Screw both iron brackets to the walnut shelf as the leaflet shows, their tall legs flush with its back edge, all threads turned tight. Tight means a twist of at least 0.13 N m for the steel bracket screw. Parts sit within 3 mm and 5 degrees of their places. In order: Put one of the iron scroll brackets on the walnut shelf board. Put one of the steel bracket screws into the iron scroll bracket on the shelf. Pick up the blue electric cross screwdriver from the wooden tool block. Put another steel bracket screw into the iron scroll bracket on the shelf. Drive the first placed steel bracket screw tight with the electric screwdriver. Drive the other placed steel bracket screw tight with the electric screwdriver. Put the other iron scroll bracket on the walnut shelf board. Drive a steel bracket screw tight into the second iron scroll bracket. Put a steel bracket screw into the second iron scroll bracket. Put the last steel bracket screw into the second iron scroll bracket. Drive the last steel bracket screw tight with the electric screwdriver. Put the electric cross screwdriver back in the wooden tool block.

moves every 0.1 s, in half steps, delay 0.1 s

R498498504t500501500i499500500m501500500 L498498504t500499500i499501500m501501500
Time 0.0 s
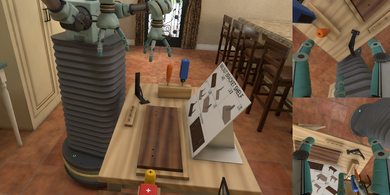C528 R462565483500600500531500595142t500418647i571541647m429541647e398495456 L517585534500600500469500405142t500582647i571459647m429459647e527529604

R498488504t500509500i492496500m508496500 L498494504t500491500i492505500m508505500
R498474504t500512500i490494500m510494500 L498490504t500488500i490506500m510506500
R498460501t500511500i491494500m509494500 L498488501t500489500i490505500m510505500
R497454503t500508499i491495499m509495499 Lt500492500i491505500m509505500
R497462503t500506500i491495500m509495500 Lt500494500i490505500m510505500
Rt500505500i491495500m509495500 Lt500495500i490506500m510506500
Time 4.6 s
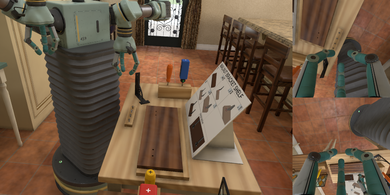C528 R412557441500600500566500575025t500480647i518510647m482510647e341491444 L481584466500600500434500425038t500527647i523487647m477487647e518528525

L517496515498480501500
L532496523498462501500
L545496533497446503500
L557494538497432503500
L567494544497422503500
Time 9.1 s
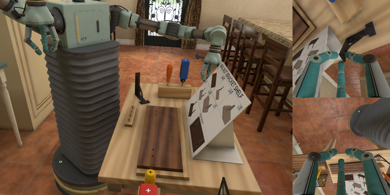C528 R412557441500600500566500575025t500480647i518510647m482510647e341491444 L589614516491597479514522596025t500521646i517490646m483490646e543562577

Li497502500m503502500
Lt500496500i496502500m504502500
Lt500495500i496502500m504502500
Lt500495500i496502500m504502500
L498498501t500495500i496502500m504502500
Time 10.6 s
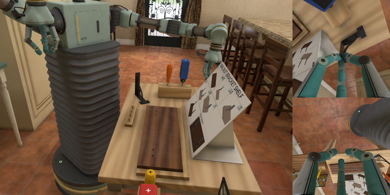C528 R412557441500600500566500575025t500480647i518510647m482510647e341491444 L591608523494600495515506599000t500512646i505497645m495497645e544553575

Lt500468477
Li466520464
L497494503m534520464
hold
hold
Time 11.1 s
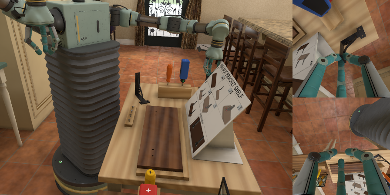C528 R412557441500600500566500575025t500480647i518510647m482510647e341491444 L592605525495600500514501599000t500512646i505497645m495497645e544551574

hold
hold
L493494501
hold
L493496501
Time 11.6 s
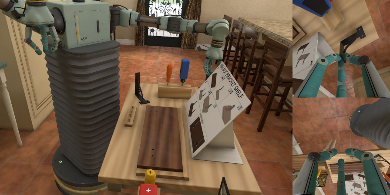C528 R412557441500600500566500575025t500480647i518510647m482510647e341491444 L592605525495600500515501599000t500512646i505497645m495497645e544551574

L496496501
hold
hold
L490488500500506500500
L482480500500512500500
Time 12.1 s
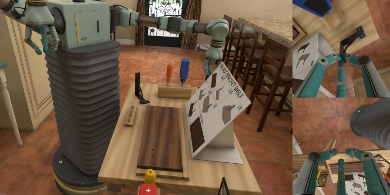C528 R412557441500600500566500575025t500480647i518510647m482510647e341491444 L592605525495600500515501599000t500512646i505497645m495497645e544551575

L469466497498522501500
L458454493498532501500
L446444490496542501500
L439438488496550501500
L430434484494556502500
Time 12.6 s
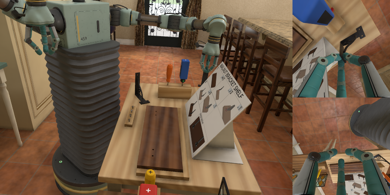C528 R412557441500600500566500575025t500480647i518510647m482510647e341491444 L584598523494600499535503594000t500512646i505497645m495497645e545547580

L428430481495562504500
L425430481495568504500
L424432482495572504500
L421432485495574504500
L417436490495576504500
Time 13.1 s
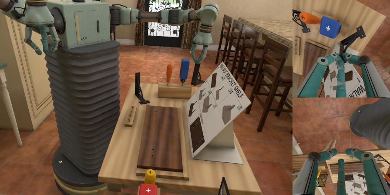C528 R412557441500600500566500575025t500480647i518510647m482510647e341491444 L569584519491600498574508566000t500512646i505497645m495497645e545539583

L418440492494580505500
L420448493494584505500e496472498
L427456490494586505500
L435466486493588504500
L445476483493590504500
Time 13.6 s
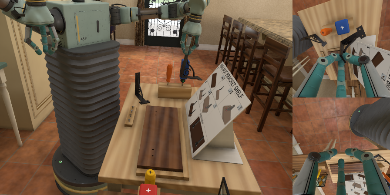C528 R412557441500600500566500575025t500480647i518510647m482510647e341491444 L552573517488599500599512511000t500512646i505497645m495497645e544532583

L454486478490592503500
L463496474488594502500
L472504469487596503500
L479510465486596501500
L486516460484596500500
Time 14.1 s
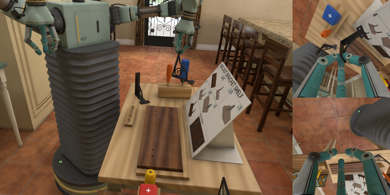C528 R412557441500600500566500575025t500480647i518510647m482510647e341491444 L544572511486599502582513445000t500512646i505497645m495497645e543529578

L490520456484596500500
L493526454486596499500
L496528451486596499500
L498532450485596497500
L501534448483596498500
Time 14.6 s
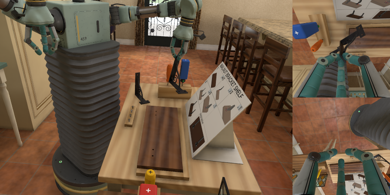C528 R412557441500600500566500575025t500480647i518510647m482510647e341491444 L542578501487599502526505403000t500512646i504497645m495497645e542529569

L504538448483594498500e491520448
L505538447485596497500e490526446
L508538447485596497500e487522446
L508538447485596497500
L507538448485596497500
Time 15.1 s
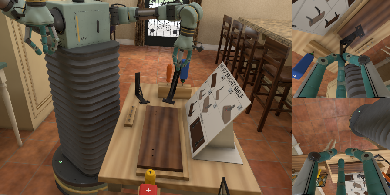C528 R412557441500600500566500575025t500480647i518510647m482510647e341491444 L543587489489599500456495410000t500512646i504497645m495497645e539533558

L506538451486594496500
L506538454486594496500
L507538455486592496500
L507538458486590496500
L505536462489582496500
